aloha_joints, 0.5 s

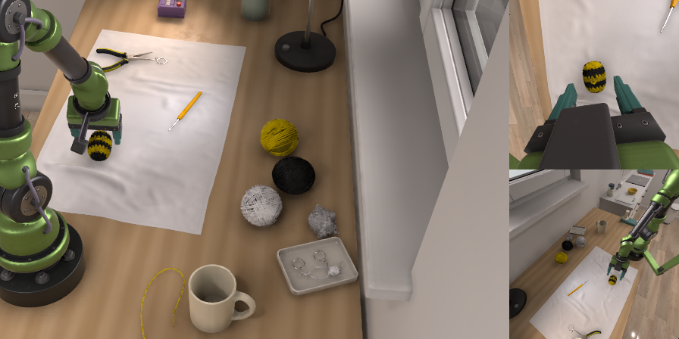R joints -13 4 12 146 38 20 -70, 244 165 67, 18 32 -93, 77 -63 -7, 68. Camera -251 -790 1061, 49 49 -72, 74 -67 5
[-0.223, 0.062, 0.217, 2.553, 0.670, 0.346, -1.225, 0.73]

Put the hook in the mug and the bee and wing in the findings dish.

[-0.088, 0.274, 0.403, 2.526, 1.074, 0.133, -1.533, 0.73]
